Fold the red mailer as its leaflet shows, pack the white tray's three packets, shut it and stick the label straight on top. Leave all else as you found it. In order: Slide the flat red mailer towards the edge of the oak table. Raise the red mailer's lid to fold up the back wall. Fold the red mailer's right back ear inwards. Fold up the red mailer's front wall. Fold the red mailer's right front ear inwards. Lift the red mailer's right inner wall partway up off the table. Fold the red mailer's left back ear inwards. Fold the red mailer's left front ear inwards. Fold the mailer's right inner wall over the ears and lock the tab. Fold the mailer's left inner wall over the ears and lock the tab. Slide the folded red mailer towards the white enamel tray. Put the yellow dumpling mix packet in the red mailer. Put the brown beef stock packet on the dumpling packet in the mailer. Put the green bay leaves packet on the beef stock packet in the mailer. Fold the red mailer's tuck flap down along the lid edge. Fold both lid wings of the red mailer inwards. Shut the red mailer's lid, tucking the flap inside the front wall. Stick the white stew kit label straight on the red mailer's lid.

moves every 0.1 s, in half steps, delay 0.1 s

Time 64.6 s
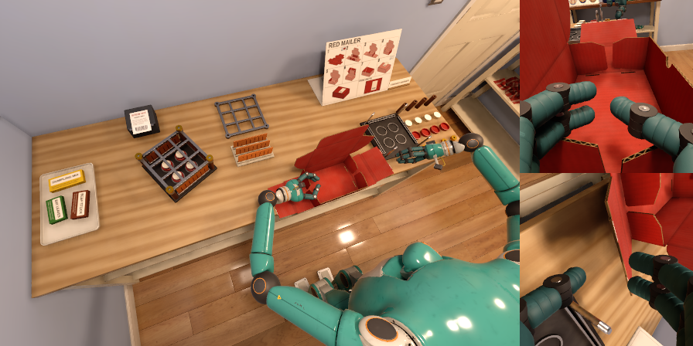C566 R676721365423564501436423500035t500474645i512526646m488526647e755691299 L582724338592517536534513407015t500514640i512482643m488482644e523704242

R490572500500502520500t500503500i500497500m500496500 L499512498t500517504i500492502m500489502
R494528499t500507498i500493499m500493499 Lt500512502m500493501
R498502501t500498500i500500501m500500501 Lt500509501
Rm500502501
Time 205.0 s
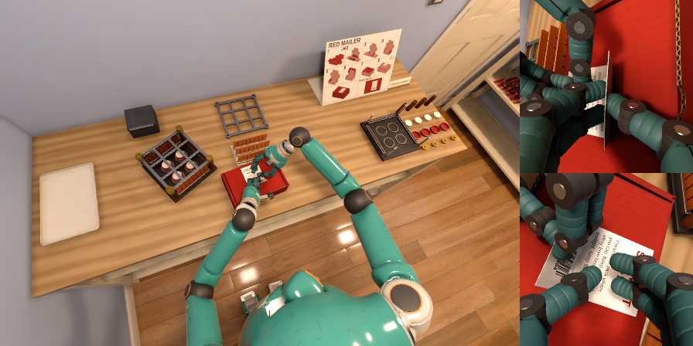C566 R517719345446581478431471566007t500488646i512511647m488511647e601689308 L519719334524562575531568434000t500507644i512494646m488495646e470724238

R496516498 L500498503t500498499i500502499m500502499
L499496506t500501500i500499500m500499500
Rt500498501 L498496507t500502500i500497500m500497500
L499496506t500503500i500496500m500496500
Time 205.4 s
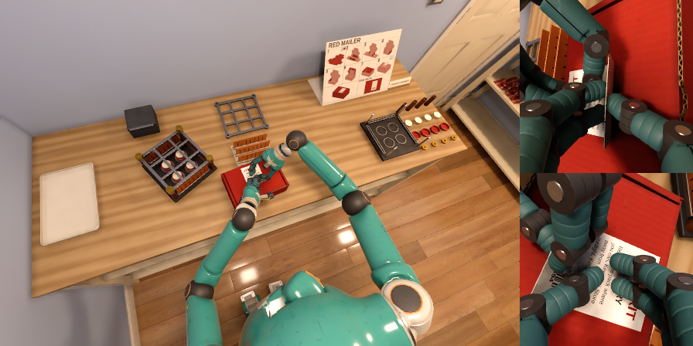C566 R516722344446581478431471566005t500489645i512511647m488511646e600691307 L519719334523562575531568434000t500508645i512493646m488495646e470723238

Rt500497501 L498496507t500505500i500494500m500492500
L499496506t500507500i500494500m500492500
L500496503t500508500i500495500
Rt500496502 L502498499501500502500t500507501
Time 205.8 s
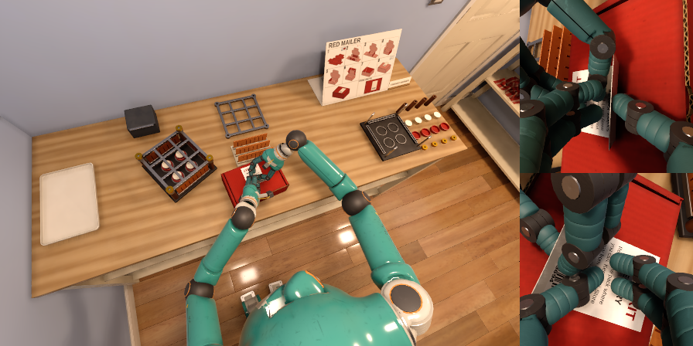C566 R516722344446581478431471566005t500489645i512511647m488511646e600691307 L519718335523562575531568434010t500515645i512487646m488487646e470723239

L502498496t500505501
Rm500501501 L502498496
L503496498
Rt500495503 L503496498503500500500t500499500
